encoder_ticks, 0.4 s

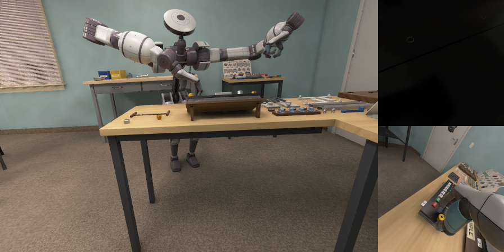R joints 152 50 -127 118 -60 32 144, 638 -91 814, 1 4 -100, 16 99 4, 25, tips 21 36 153, 34 81 154, 9 80 155. L joints 131 86 -75 93 131 -113 -87, 521 570 1018, -1 0 -100, 33 94 0, 4, tips 25 -41 134, 26 -75 135, 9 -54 93. Torso joints 270. Base. Camera 1579 -406 969, -91 28 -31, 31 95 -5
3775,2614,599,3385,1369,2410,3686,25,21,36,153,34,81,154,9,80,155,3543,3032,1194,3109,3540,761,1059,4,25,-41,134,26,-75,135,9,-54,93,270,0,0,2048

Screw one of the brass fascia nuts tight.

3648,2590,759,3278,1508,2667,3313,22,22,37,153,33,79,154,9,79,155,3541,3033,1193,3108,3539,762,1057,4,25,-40,134,26,-75,135,9,-55,92,270,0,0,2048
